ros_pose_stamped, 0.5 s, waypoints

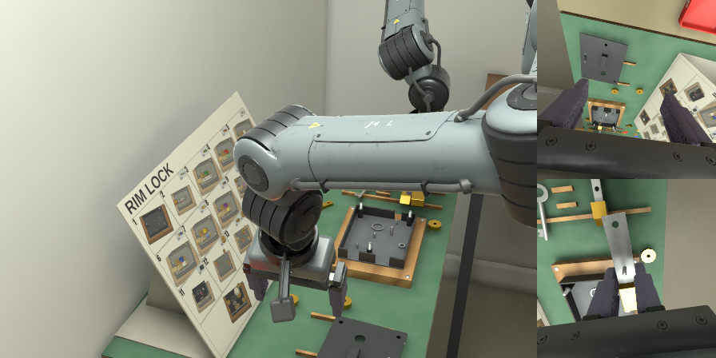R 226 -130 89, 0 -1 -100, -100 -8 0, 24. L 321 378 208, 1 -38 -93, 100 1 1, 94. Base. Camera 124 1078 826, 27 -81 -52, -95 -31 -2
right_pose: {position: {x: 0.2265, y: -0.1298, z: 0.0888}, orientation: {x: 0.735, y: -0.678, z: 0.003, w: 0.004}}
right_gripper: {position: 0.0237}
left_pose: {position: {x: 0.3213, y: 0.3783, z: 0.2076}, orientation: {x: 0.693, y: 0.695, z: -0.132, w: 0.141}}
left_gripper: {position: 0.0940}
base: {forward: 0.0000, left: 0.0000, turn_left: 0.000}

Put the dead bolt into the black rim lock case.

right_pose: {position: {x: 0.2565, y: -0.0097, z: 0.0881}, orientation: {x: 0.711, y: -0.703, z: 0.001, w: 0.003}}
right_gripper: {position: 0.0000}
left_pose: {position: {x: 0.3210, y: 0.3779, z: 0.2074}, orientation: {x: 0.693, y: 0.695, z: -0.132, w: 0.141}}
base: {forward: -0.0001, left: 0.0001, turn_left: 0.000}
